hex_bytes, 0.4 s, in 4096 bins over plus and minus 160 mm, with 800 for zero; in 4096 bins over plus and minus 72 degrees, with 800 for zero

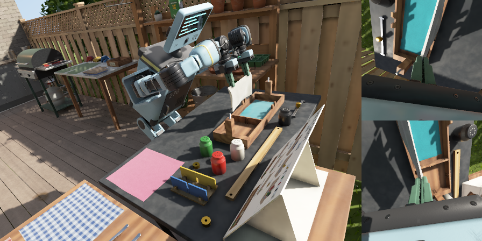R 192 416 1089, 20 96 -17, 76 -26 -60, 2. L 303 417 1223, 20 97 -15, -76 26 60, 2. Base. Camera 1425, -8 47 88, 99 17 0

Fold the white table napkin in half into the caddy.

95CA5D8A9776803801FD46A65AB8B5891806804F5D800800800
